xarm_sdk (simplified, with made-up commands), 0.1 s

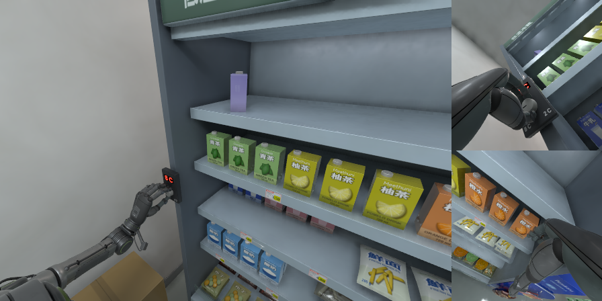R 568 -450 1437, 0 0 -100, 100 0 0, 114, tips 18 -13 147, 25 124 148, 5 125 149, -15 125 145, -33 123 122. L 542 670 1170, 100 0 0, 0 14 -99, 27, tips 18 -32 148, 26 -78 149, 5 -76 149, -14 -72 145, -33 -74 130. Camera 129 55 1682, 74 54 -40, 59 -81 0
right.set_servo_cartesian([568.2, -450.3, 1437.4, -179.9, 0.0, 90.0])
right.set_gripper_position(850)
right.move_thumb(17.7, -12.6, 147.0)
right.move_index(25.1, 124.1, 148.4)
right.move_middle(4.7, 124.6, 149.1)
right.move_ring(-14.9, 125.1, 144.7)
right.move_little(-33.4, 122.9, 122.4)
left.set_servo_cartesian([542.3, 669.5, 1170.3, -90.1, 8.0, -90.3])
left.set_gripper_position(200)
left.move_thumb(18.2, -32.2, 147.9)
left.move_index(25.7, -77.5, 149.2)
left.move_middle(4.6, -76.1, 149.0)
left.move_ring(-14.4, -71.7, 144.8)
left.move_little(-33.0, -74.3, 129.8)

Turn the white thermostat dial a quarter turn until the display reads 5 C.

right.set_servo_cartesian([568.2, -450.4, 1437.3, -179.9, 0.0, 90.0])
left.set_servo_cartesian([542.9, 669.4, 1171.1, -89.9, 15.4, -90.2])
left.set_gripper_position(92)
left.move_thumb(21.1, -61.0, 138.8)
left.move_index(24.4, -62.1, 144.3)
left.move_middle(5.0, -68.2, 146.0)
left.move_ring(-14.4, -72.4, 144.8)
left.move_little(-32.9, -74.5, 129.8)
